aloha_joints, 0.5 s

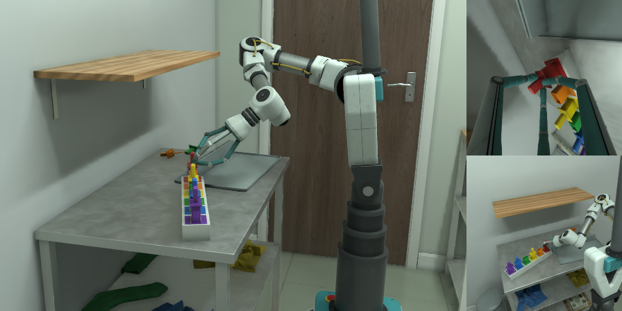R joints 112 16 -119 138 32 -81 -2, 530 117 102, 72 25 -64, -59 72 -38, 17, tips 0 -22 199, 1 0 192, -19 9 199. Torso joints 260. Base. Camera 93 1641 567, 20 -94 -27, -98 -21 1
[1.956, 0.282, -2.072, 2.416, 0.561, -1.417, -0.036, 0.10, 0.000, -0.022, 0.199, 0.001, 0.000, 0.192, -0.019, 0.009, 0.199, 0.260, 0.000, 0.000, 0.000]

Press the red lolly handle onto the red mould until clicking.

[2.061, 0.341, -1.980, 2.462, 0.753, -1.408, -0.124, 0.19, 0.000, -0.023, 0.199, 0.019, 0.011, 0.199, -0.020, 0.011, 0.199, 0.260, 0.000, 0.000, 0.000]
